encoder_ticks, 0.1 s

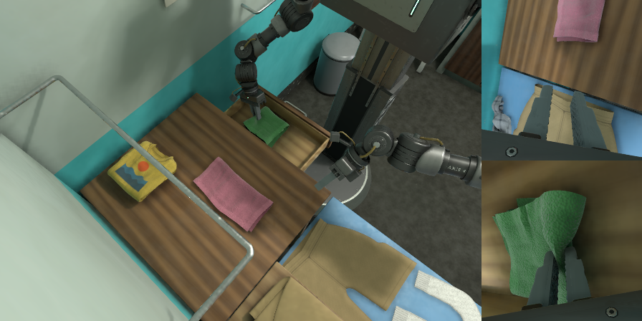R joints -14 9 20 72 -61 -44 33, 261 -282 712, 12 42 -90, 3 -91 -42, 10. L joints 29 42 -75 122 -3 -65 -7, 450 150 979, 63 -23 -74, -77 -2 -64, 22. Torso joints 945. Base. Camera 881 259 1882, -32 -33 -89, -70 71 -2
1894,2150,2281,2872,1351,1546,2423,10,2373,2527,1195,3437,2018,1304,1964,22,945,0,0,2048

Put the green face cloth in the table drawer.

1897,2160,2282,2856,1363,1553,2412,6,2373,2527,1195,3437,2017,1304,1964,22,945,0,0,2048
